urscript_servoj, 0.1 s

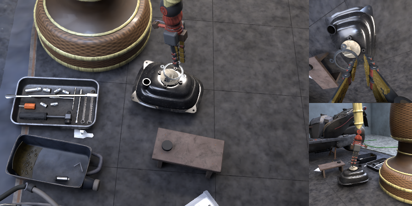R joints -55 69 45 69 6 -18 -18, 315 392 219, 17 18 -97, -91 40 -8, 21. Torso joints 21. Camera 1262 286 1579, -48 1 -88, -6 100 5
servoj([-0.9619, 1.1962, 0.7931, 1.2093, 0.1095, -0.3147, -0.3098])
rq_move(214)
set_torso([0.021])

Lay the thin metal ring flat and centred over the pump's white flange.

servoj([-0.9756, 1.2119, 0.7974, 1.2024, 0.1308, -0.3274, -0.3050])
rq_move(226)
